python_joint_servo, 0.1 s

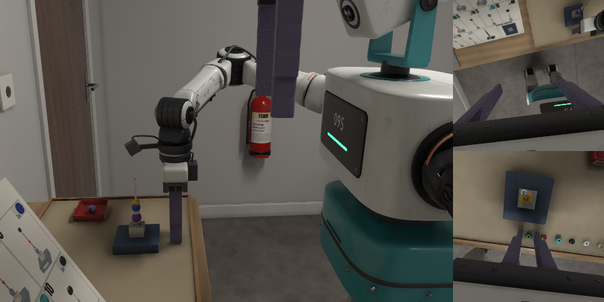R joints 105 41 -110 112 -83 76 -116, 419 -170 25, 0 0 -100, 7 -100 0, 27. L joints 155 33 -102 101 -32 104 -111, 277 126 370, 0 0 -100, 0 -100 0, 128. Torso joints 350. Base. Camera 361 628 453, -5 -95 -29, -100 5 2
right.servo_j([1.833, 0.724, -1.924, 1.950, -1.454, 1.335, -2.032])
right.gripper.move(0.027)
left.servo_j([2.712, 0.568, -1.785, 1.755, -0.553, 1.815, -1.930])
left.gripper.move(0.128)
torso.move(0.350)
base.move(0.000, 0.000, 0.000)

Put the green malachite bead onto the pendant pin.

right.gripper.move(0.011)
